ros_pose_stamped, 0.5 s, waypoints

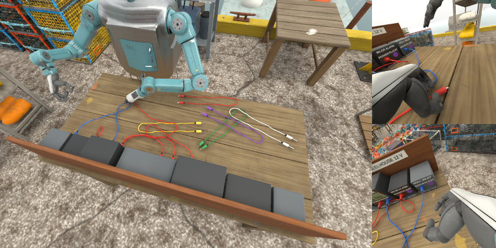R 456 -285 982, -1 83 -56, 74 -37 -56, 15, tips 17 26 107, 17 68 108, 6 43 75. L 297 -31 832, -30 -34 -89, -74 67 0, 6, tips 17 -32 105, 18 -63 106, 6 -43 73. Base. Camera 864 506 1672, -49 -16 -86, -27 96 -3
right_pose: {position: {x: 0.4562, y: -0.2854, z: 0.9815}, orientation: {x: -0.808, y: -0.358, z: -0.184, w: 0.430}}
right_gripper: {position: 0.0145}
right_thumb: {thumb_x: 0.0172, thumb_y: 0.0260, thumb_z: 0.1066}
right_index: {index_x: 0.0174, index_y: 0.0678, index_z: 0.1077}
right_middle: {middle_x: 0.0062, middle_y: 0.0433, middle_z: 0.0746}
left_pose: {position: {x: 0.2970, y: -0.0307, z: 0.8321}, orientation: {x: 0.394, y: -0.889, z: 0.095, w: 0.212}}
left_gripper: {position: 0.0062}
left_thumb: {thumb_x: 0.0175, thumb_y: -0.0317, thumb_z: 0.1049}
left_index: {index_x: 0.0180, index_y: -0.0625, index_z: 0.1062}
left_middle: {middle_x: 0.0065, middle_y: -0.0432, middle_z: 0.0731}
base: {forward: 0.0000, left: 0.0000, turn_left: 0.000}

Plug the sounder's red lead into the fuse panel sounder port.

right_pose: {position: {x: 0.4563, y: -0.2853, z: 0.9816}, orientation: {x: -0.808, y: -0.358, z: -0.185, w: 0.430}}
right_gripper: {position: 0.0143}
right_thumb: {thumb_x: 0.0172, thumb_y: 0.0262, thumb_z: 0.1065}
right_index: {index_x: 0.0169, index_y: 0.0676, index_z: 0.1078}
right_middle: {middle_x: 0.0063, middle_y: 0.0433, middle_z: 0.0747}
left_pose: {position: {x: 0.2917, y: -0.0372, z: 0.8188}, orientation: {x: 0.394, y: -0.889, z: 0.096, w: 0.212}}
left_gripper: {position: 0.0103}
left_thumb: {thumb_x: 0.0173, thumb_y: -0.0280, thumb_z: 0.1064}
left_index: {index_x: 0.0169, index_y: -0.0652, index_z: 0.1071}
left_middle: {middle_x: 0.0066, middle_y: -0.0433, middle_z: 0.0732}
base: {forward: 0.0000, left: 0.0004, turn_left: 0.000}
